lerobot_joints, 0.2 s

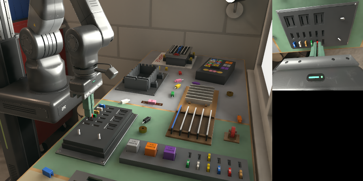R joints 20 29 118 0 33 -20, 339 -173 65, 0 0 -100, -1 -100 0, 4. Torso joints 419. Base. Camera 697 -773 466, -29 85 -43, 95 33 0
{"j1.pos": 20.3, "j2.pos": 29.4, "j3.pos": 117.8, "j4.pos": 0.2, "j5.pos": 32.5, "j6.pos": -20.2, "grip.pos": 3, "t1.pos": 419.5, "forward.pos": 0.0, "left.pos": 0.0, "turn_left.pos": 0.0}

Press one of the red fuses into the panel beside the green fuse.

{"j1.pos": 20.1, "j2.pos": 30.4, "j3.pos": 118.2, "j4.pos": -0.1, "j5.pos": 31.1, "j6.pos": -19.9, "grip.pos": 0, "t1.pos": 419.5, "forward.pos": 0.0, "left.pos": -0.1, "turn_left.pos": 0.0}
